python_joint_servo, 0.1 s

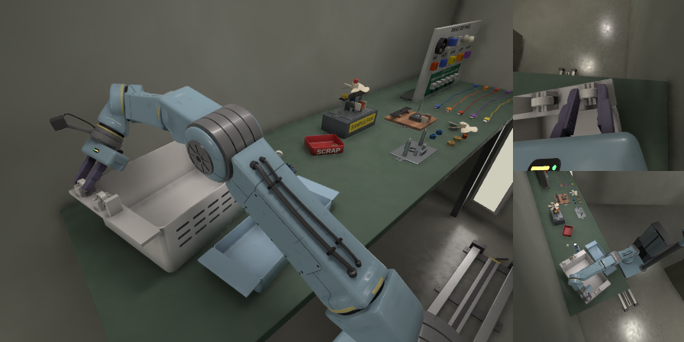R joints -13 51 -8 50 21 109 42, 678 250 1041, -19 75 -64, 97 24 0, 26. Torso joints 442. Base. Camera 63 280 1387, 64 -54 -55, -64 -77 0
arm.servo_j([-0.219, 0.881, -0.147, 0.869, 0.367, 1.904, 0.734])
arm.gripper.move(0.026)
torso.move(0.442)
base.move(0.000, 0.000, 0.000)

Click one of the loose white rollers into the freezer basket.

arm.servo_j([-0.223, 0.885, -0.153, 0.865, 0.354, 1.909, 0.740])
arm.gripper.move(0.041)
